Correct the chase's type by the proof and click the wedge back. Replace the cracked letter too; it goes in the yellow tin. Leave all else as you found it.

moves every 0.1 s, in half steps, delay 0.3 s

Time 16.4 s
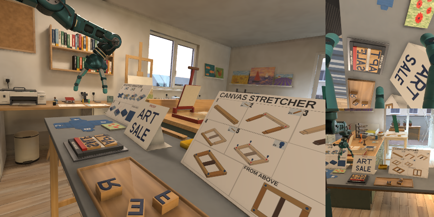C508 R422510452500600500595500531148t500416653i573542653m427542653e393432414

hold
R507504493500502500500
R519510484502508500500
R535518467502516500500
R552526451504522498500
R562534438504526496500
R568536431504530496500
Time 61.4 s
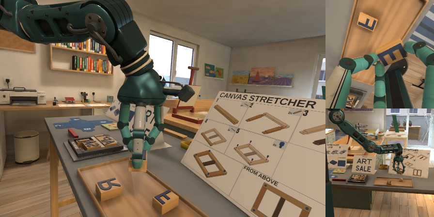C508 R491533335500600500417500444037t500488654i549528654m489506653e415466349

R496498504500490500500
R495498507500488500500
R495500509500488500500
R495500509500488500500
R495498507500490500500
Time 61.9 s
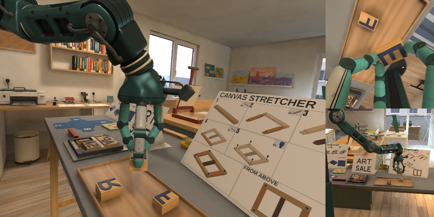C508 R491533336500600500419500441037t500488654i549528654m489506653e415466349

R495498507500490500500
R495500507500488500500
R493500511500484500500
R491498513500480500500
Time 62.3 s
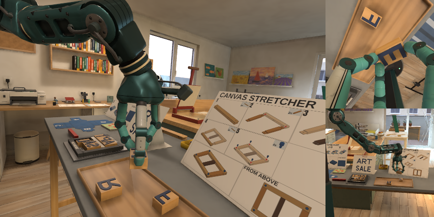C508 R490533337500600500425500434037t500488654i549528654m489506653e415466349

R488498517500472500500
R486500521500464500500
R484500524500460500500
R482498524500460500500
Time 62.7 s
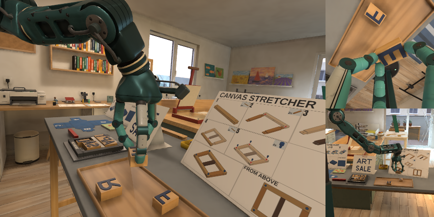C508 R488532339500600500432500426037t500488654i549528654m489506653e415467349

R482498524500460500500
R482498524500460502500
R484498524500460500500
R484500524500462500500
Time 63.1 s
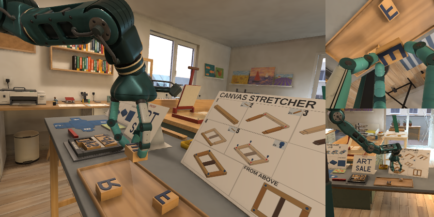C508 R485532344501600500455500411037t500488654i549528654m489506653e415467350

R482500524500462498500
R482498524500460496500
R482498524499462490500
R482500522497464486500
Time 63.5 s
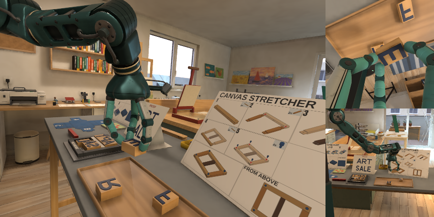C508 R481532348501600500482500402037t500488654i549528654m489506653e415467352

R482500522494466482500
R484500520494468480500
R484500520492470479500
R484500518492470477500
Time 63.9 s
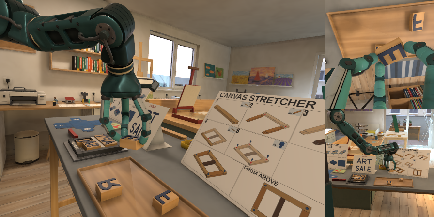C508 R478532353508600499509499400037t500488654i548528654m489506653e412471355

R484500518492470475500
R484502518490470475500
R484502520488472477500
R484500520488472477500
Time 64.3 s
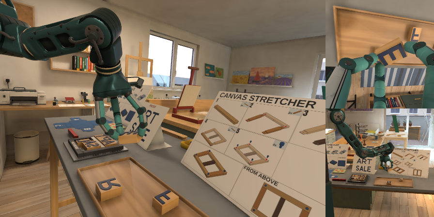C508 R475532357524597498531490405037t500488654i548528654m489506653e403478359

R484500522486470479500
R484500522484468481500
R484500522484468483500
R484500520485468485500
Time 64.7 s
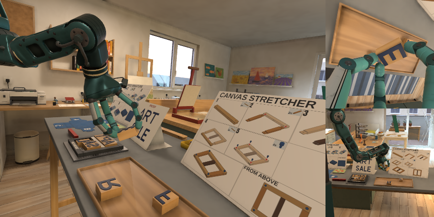C508 R472532361541591497547476415037t500488654i548528654m489506653e393484363

R482502522483468488500
R482500524481468488500
R482500524481466490500
R482500524481466492500
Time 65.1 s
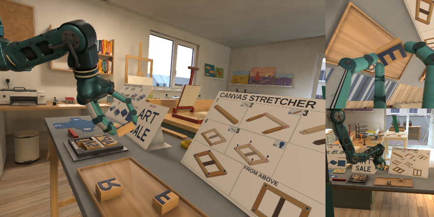C508 R469532366553585498561461431037t500488654i548528654m489506653e385487366

R482500524479466492500
R482500524479468494500
R484500524479468494500
R482500524480466496500
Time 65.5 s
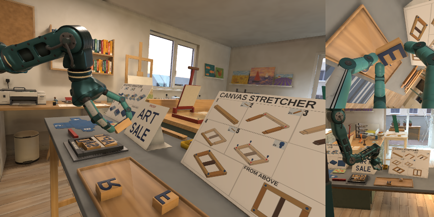C508 R466532370560580501571447454037t500488654i548528654m489506653e379489369

R482500524480466496500
R482498524478468498500
R482500524478468498500
R484500524480466498500
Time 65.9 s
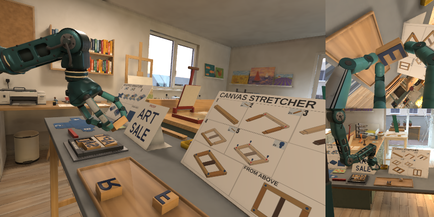C508 R462532376563578504577439480037t500488654i548528654m489506653e375490371

R482500524480466498500
R482498524480466498500
R482498524480466498500
R484500524480468498500
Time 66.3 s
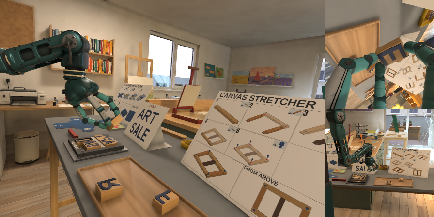C508 R458532381563577507577437509037t500488654i548528654m489506653e371491372

R482500526480468498500
R482498526480466496500
R482498524478466498500
R484500524478466500500
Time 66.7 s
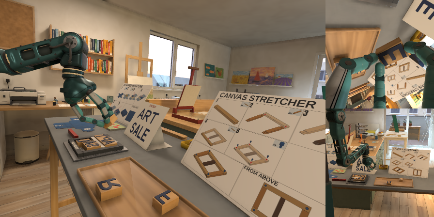C508 R455532386562578511571439536037t500488654i548528654m489506653e368491373

R484500524480466502500
R484500524480466502500
R484498524480466502500
R484498524480466502500
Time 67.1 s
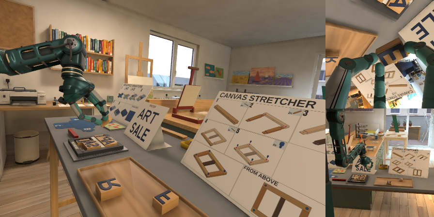C508 R451531391560579513558446561037t500488654i548528654m489506653e366491373

R484498524482466502500
R484500524482466502500
R484500524480466504500
R484500524480466506500
